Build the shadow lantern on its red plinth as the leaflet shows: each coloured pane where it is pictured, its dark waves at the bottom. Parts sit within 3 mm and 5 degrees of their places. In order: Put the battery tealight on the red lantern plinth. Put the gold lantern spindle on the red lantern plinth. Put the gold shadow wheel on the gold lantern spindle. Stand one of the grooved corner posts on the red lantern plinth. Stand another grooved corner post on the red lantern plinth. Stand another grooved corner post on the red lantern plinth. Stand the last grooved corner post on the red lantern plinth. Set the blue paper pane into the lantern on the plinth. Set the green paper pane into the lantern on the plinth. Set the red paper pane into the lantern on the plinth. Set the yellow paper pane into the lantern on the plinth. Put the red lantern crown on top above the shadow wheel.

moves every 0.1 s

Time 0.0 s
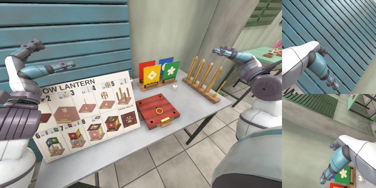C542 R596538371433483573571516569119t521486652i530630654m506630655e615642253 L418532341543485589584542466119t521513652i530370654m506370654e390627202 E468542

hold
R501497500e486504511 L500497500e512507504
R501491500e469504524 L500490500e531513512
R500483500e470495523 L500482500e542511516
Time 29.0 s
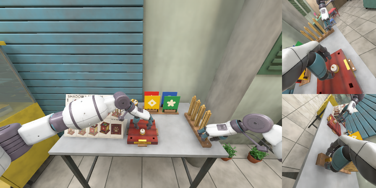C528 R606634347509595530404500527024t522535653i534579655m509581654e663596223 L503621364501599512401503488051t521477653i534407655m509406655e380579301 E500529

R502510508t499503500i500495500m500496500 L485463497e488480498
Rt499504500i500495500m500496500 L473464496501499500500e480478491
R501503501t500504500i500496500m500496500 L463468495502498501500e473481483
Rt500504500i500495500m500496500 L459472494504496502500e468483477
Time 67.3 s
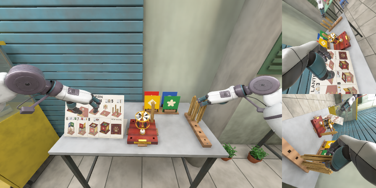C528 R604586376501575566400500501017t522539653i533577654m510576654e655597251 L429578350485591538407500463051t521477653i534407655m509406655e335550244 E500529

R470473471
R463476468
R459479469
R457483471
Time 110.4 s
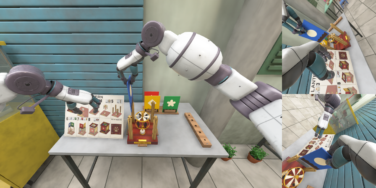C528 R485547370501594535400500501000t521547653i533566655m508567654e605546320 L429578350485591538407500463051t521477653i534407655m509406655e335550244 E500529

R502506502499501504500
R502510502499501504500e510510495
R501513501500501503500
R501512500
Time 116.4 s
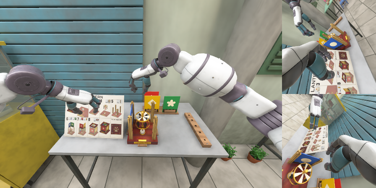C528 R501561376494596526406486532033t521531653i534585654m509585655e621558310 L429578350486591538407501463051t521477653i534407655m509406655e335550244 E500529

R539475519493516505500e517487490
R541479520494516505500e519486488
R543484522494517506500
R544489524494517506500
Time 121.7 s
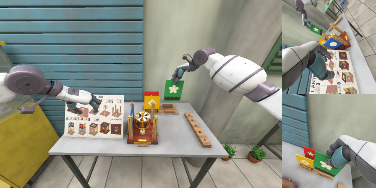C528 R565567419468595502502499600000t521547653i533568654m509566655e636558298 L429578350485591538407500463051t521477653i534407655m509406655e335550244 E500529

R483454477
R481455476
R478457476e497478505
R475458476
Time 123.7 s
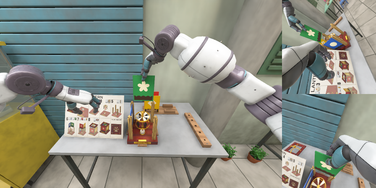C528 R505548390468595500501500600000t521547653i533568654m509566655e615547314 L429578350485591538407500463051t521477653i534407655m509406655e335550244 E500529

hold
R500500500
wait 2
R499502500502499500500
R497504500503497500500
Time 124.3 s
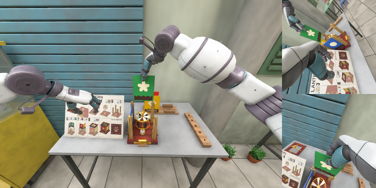C528 R505548390468595501501500600000t521547653i533568654m509566655e615548314 L429579350485591538407500463051t521477653i534407655m509406655e335550244 E500529

R497508500503497500500
R499510500503498500500
R500510500
R500507500
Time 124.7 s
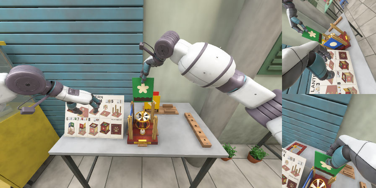C528 R504552390468595504497495600000t521547653i533568654m509566655e617551313 L429579350485591538407500463051t521477653i534407655m509406655e335550244 E500529

hold
hold
hold
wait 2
R500501500
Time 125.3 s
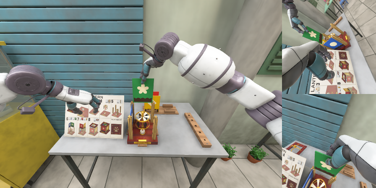C528 R504553390468595504497495600000t521547653i533568654m509566655e617551313 L429579350485591538407500463051t521477653i534407655m509406655e335550244 E500529

R500502500
R500503500
R500504500
R500506500
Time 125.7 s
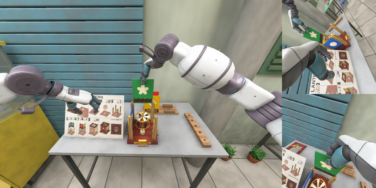C528 R504555390468595504497495600000t521547653i533568654m509566655e617552313 L429579350485591538407500463051t521477653i534407655m509406655e335550244 E500529

R500506500
R500506500
R500506500
R500504500
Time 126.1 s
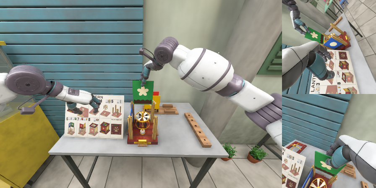C528 R504557390468595504497495600000t521547653i533568654m509566655e617553313 L429579350485591538407500463051t521477653i534407655m509406655e335550244 E500529

R500502500
R500500500501500500500t499510497i500496499m499493497
hold
hold
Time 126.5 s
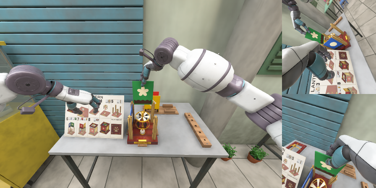C528 R504557390468595504497494600000t521547653i533567655m509566655e618554312 L429579350485591538407500463051t521477653i534407655m509406655e335550244 E500529

R500505500
R500512500
R500522500e503510497
R500530500e506512495
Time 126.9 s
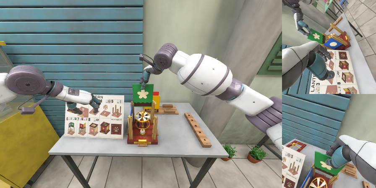C528 R504564390468595504497495600000t521547653i534567655m509566655e618556312 L429579350485591538407501463051t521477653i534407655m509406655e335550244 E500529

R500535500
R500536500
R500537500
R500537501
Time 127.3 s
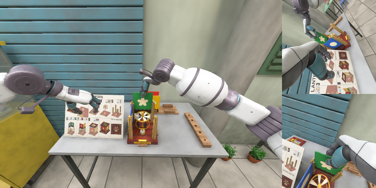C528 R504580390468595504497494600000t521547653i534567655m509566655e620564309 L429578350485591538407501463051t521477653i534407655m509406655e335550244 E500529

R500537501e504516494
R500536500
R500532500
R500527500
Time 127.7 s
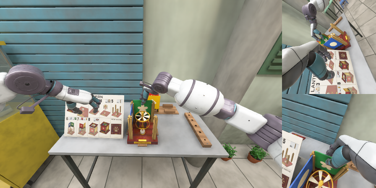C528 R504594390468595504497494600000t521547653i534567655m509566655e621571307 L429578350485591538407500463051t521477653i534407655m509406655e335550244 E500529

R500519500
R500512500
R500506500
R500503499
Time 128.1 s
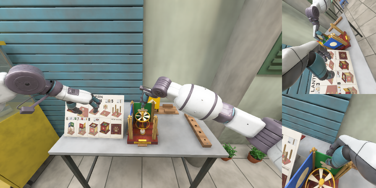C528 R504599390468595504497494600000t521547653i534567655m509566655e622575305 L429578350485591538407500463051t521477653i534407655m509406655e335550244 E500529

hold
R500501500499500500500
hold
hold
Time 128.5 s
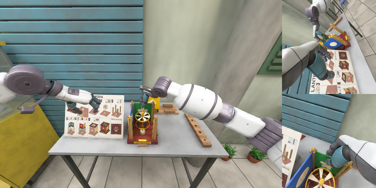C528 R504599390468595504497495600000t521546653i534567655m509566655e622575306 L429578350485591538407500463051t521477653i534407655m509406655e335550245 E500529

hold
R500500500t500505498i500498499m499497498
Rt500501500i500499500m500499500
Rt500499500i500501500m500501500
hold
R500500500t500499500i500502500m500501500
Rm500501500
R500499500t500495500i500505500m500506500
R500494500t500492500i500508500m500511500
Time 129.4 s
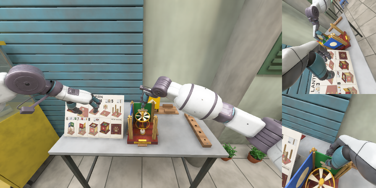C528 R504599390468595504497495600008t521542653i534572655m509571655e622575305 L429578350485591538407500463051t521477653i534407655m509406655e335550244 E500529

R500488500t500490500i500511500m500513500e500491502
R500478500t500489500i500511500m500512500e500486504
R500469500i500508500m500508500e498484506
R499464502t500497500e496483507
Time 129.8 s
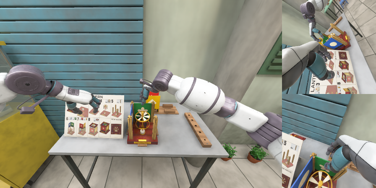C528 R504590390468595504498495600031t521531653i534583655m509584655e621570307 L429578350485591538407500463051t521477653i534407655m509406655e335550245 E500529

R499462507i500502500e495480508
R501468517
R503478528
R505490539500501500500
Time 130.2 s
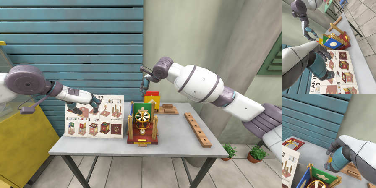C528 R505576399468595503497496600034t521531653i534585655m509585655e617563311 L429578350485591538407500463051t521477653i534407655m509406655e335550245 E500529

R508501546
R513509548499501501500e485499509
R516514548498502501500e486499508
R519516546499502501500e486502507
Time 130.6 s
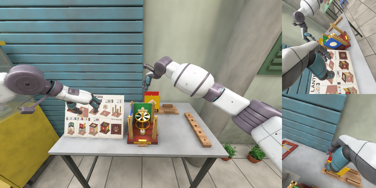C528 R510580420467594501499499600034t521531653i534585655m509585655e610562315 L429578350485591538407500463051t521477653i534407655m509406655e335550245 E500529

R521518544499502501500e487502506
R524519542499503501500
R526520540499503500500
R527518535
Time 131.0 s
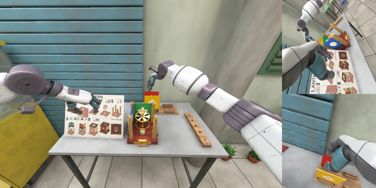C528 R520588438466594498501502600034t521531653i534585655m509585655e603562319 L429578350485591538407500463051t521477653i534407655m509406655e335550245 E500529

R526515530
R520511521
R514508513501501500500
R507504506
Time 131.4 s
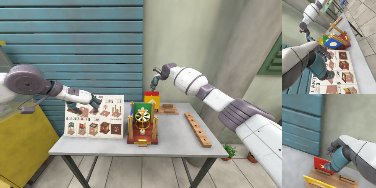C528 R528592446466594499502502600034t521531653i534585655m509585655e600563320 L429578350485591538407500463051t521477653i534407655m509406655e335550244 E500529

R502502502
hold
hold
hold
R499506500t500503500i500498500m500498500
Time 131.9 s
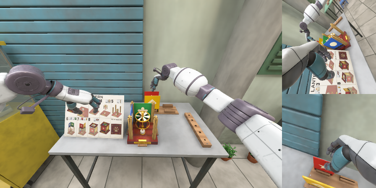C528 R528593446466594499502501600034t521531653i534585655m509585655e600563320 L429578350485591538407500463051t521477653i534407655m509406655e335550244 E500529

R498513500t500506500i500495500m500494500
R496522501500499499500t500506500i500495500
R495526501t500505500i500495500m500494500e497508500
R496523501t500505500i500495500m500494500
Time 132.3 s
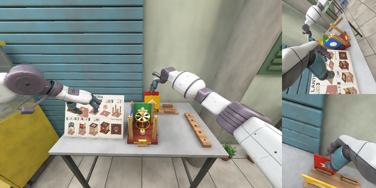C528 R526601446467594499501502600022t521537653i534580655m509579655e599567320 L429578350485591538407500463051t521477653i534407655m509406655e335550244 E500529

R499515500t500505500i500495500m500494500
R499507499t500505500i500495500m500494500
R500502499t500505500i500494500m500494500
R500500500t500505500i500494500m500494500
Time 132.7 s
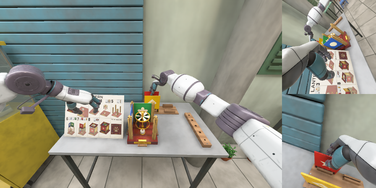C528 R526605446467594499502501600009t521543654i534573655m509572655e599569319 L429578350485591538407500463051t521477653i534407655m509406655e335550245 E500529

Rt500505500i500494500m500494500
Rt500505500i500494500m500495500
Rt500502499i500499499m500498499
Rt500506498i499498499m499497498
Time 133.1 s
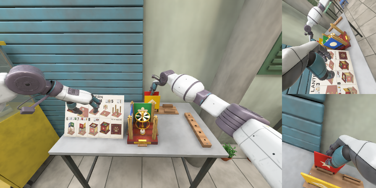C528 R526605446467594499501501600001t521546654i534568655m509567656e598569320 L429578350485591538407500463051t521477653i534407655m509406655e335550245 E500529

Rt501511496i499497498m499495497
Rt501512496i499495499m499494497
Ri499496498
Rt501512496i499495498m500493496
hold
Rm499493497
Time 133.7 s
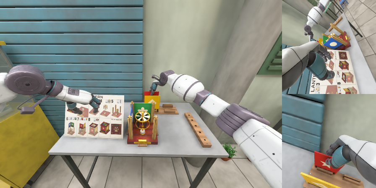C528 R526605446467594499501501600000t521548653i534567654m509567655e598569319 L429578350485591538407500463051t521477653i534407655m509406655e335550244 E500529

hold
R500499500
R500494500
R500486500
R500476500
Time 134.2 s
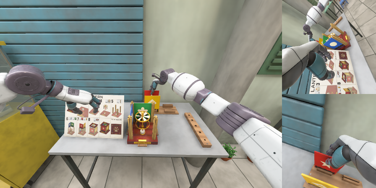C528 R526601446467594499502501600000t521548653i534567654m509567655e598567320 L429578350485591538407500463051t521477653i534407655m509406655e335550244 E500529

R500467500
R500458500499500500500
R500452500e498473504
R500449499e498471504
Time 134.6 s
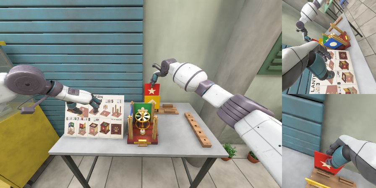C528 R526583446467594499502502600000t521548653i534568654m509567655e598559321 L429578350485591538407500463051t521477653i534407655m509406655e335550244 E500529

R499449497e498473503
R495452489e502476501
R491454481
R489458472
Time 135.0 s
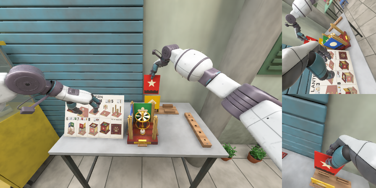C528 R523562440467594499502502600000t521548653i534568654m509567655e599549322 L429578350485591538407501463051t521477653i534407655m509406655e335550244 E500529

R487464466
R487467462
R486470460500499500500
R486473458e515490493
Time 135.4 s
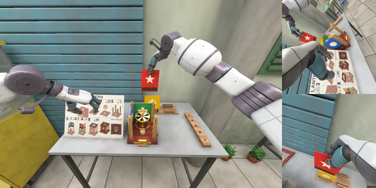C528 R518548423467594500502500600000t521548653i534568654m509567655e605545319 L429578350486591538407501463051t521477653i534407655m509406655e335550244 E500529

R486475457e514489493
R487477455e512490494
R487480454e511493494
R488481453e511492494
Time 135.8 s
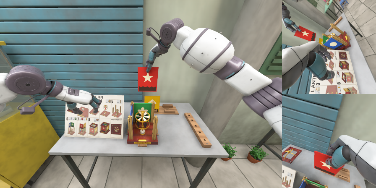C528 R512538404467594501502500600000t521548653i534568654m509567655e612541316 L429579350486591538407501463051t521477653i534407655m509406655e335550244 E500529

R489483453e512492493
R489485452
R490486451
R490491449
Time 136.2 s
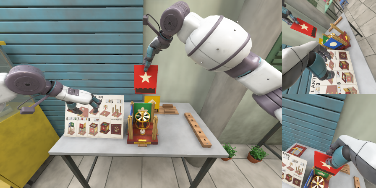C528 R508532385467594501502500600000t521548653i534568654m509567655e616538313 L429578350486591538407501463051t521477653i534407655m509406655e335550244 E500529

R491493449499499500500e509494494
R493497449e510493493
R494503450
R496513456
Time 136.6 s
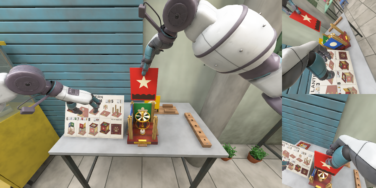C528 R505532361467594501502499600000t521548653i534568654m509567655e621537311 L429578350486591538407501463051t521477653i534407655m509406655e335550245 E500529

R498522464
R498530478
R499534491e508517495
R500529498e507513495
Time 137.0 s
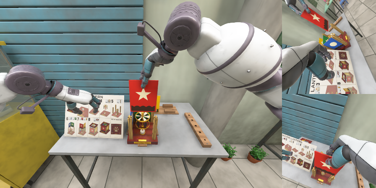C528 R505544352467594500501500600000t521548653i534568654m509567655e625543308 L429578350486591538407501463051t521477653i534407655m509406655e335550244 E500529

R500519500
R500508500
hold
hold
hold
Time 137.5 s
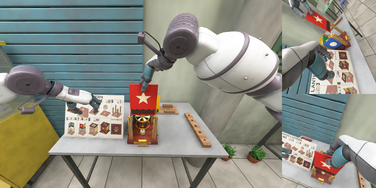C528 R505548352467594500501501600000t521548653i534568654m509567655e626545307 L429579350485591538407500463051t521477653i534407655m509406655e335550245 E500529

hold
R499503500502500500500
R499506499504499500500
R499509499504499500500
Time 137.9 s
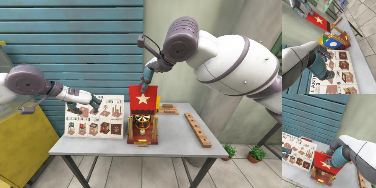C528 R504550352467594503500497600000t521548653i534568654m509567655e627546307 L429579350485591538407501463051t521477653i534407655m509406655e335550244 E500529

R500511500
R500511501
R500508501
hold
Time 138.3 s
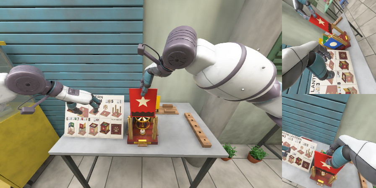C528 R504554352467594504500496600000t521548653i534568654m509567655e628549306 L429579350485591538407500463051t521477653i534407655m509406655e335550244 E500529

hold
hold
R500500500
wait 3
R500500499501500500500
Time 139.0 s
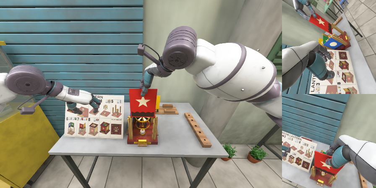C528 R504554352467594504500496600000t521548653i534568654m509567655e628549306 L429579350485591538407500463051t521477653i534407655m509406655e335550244 E500529

R499501499
R499503500501500499500
R500505500
R500506500
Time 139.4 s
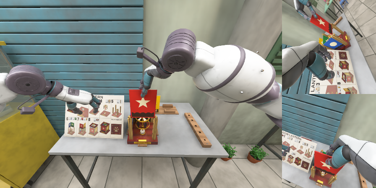C528 R504555352468595505500495600000t521548653i534568654m509567655e628550306 L429579350485591538407500463051t521477653i534407655m509406655e335550244 E500529

R500506500
R500506500
R500506500
R500504500
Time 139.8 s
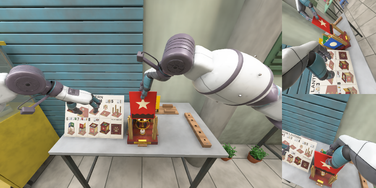C528 R504558352468595505500495600000t521548653i534568654m509567655e628552305 L429579350485591538407500463051t521477653i534407655m509406655e335550244 E500529

R500502500
hold
hold
hold
R500505500
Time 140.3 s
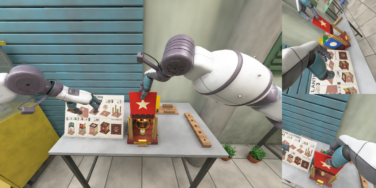C528 R504558352468595505500495600000t521548653i534568654m509567655e628552305 L429579350485591538407500463051t521477653i534407655m509406655e335550244 E500529

R500512500
R500522500e504510496
R501530500e505514494
R501535500500500501500e507518492
